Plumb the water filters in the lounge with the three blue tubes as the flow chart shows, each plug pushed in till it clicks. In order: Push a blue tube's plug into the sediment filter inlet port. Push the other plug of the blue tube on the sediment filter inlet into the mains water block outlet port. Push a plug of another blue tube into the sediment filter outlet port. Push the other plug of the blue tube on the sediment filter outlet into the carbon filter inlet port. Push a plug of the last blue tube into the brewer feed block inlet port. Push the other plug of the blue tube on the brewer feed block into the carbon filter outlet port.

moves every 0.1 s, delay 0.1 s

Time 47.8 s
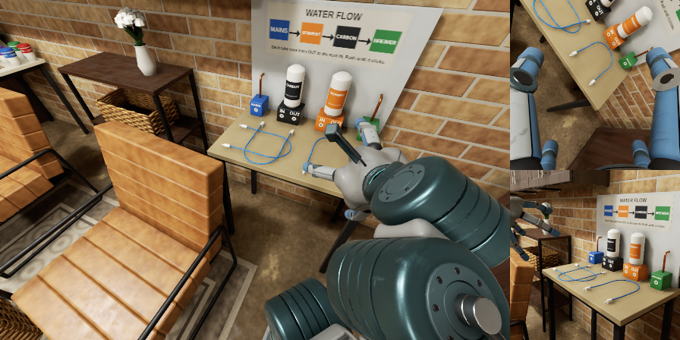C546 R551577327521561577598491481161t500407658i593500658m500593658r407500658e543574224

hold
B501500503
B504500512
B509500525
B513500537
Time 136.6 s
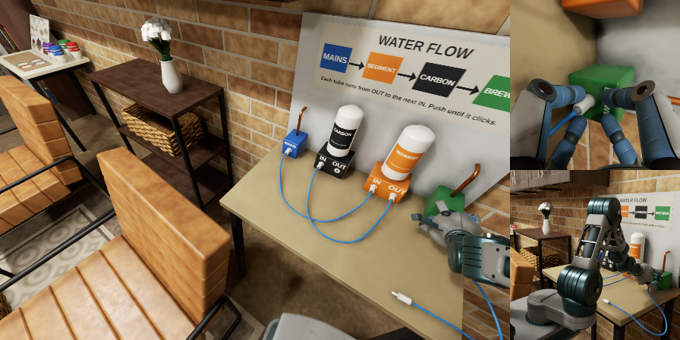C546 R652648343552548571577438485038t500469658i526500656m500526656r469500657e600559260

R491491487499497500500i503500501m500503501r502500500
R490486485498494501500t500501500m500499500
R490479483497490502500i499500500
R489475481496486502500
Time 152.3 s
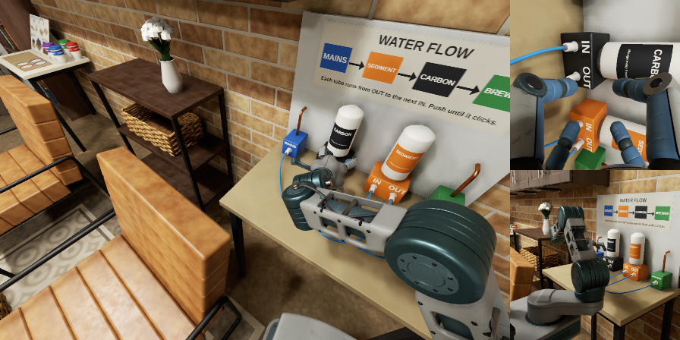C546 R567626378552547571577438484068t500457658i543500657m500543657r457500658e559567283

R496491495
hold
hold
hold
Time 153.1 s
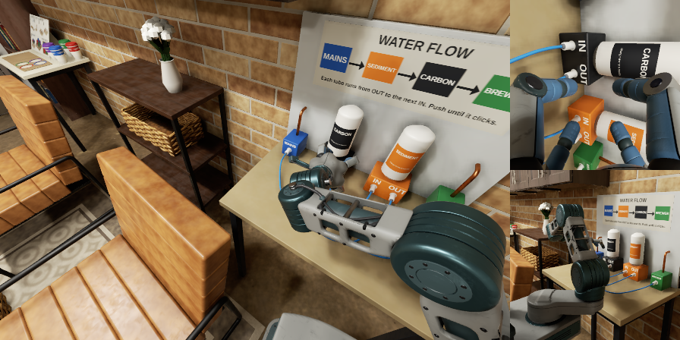C546 R565622376553547571577438484068t500457658i543500657m500543657r457500658e559565280

hold
hold
hold
hold
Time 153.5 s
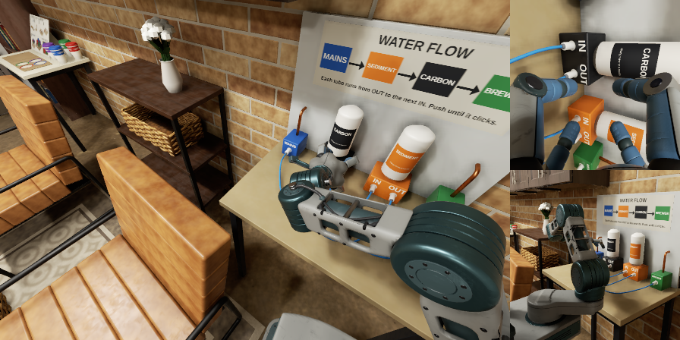C546 R565622376553547571577438484068t500457658i543500657m500543657r457500658e559565280

done
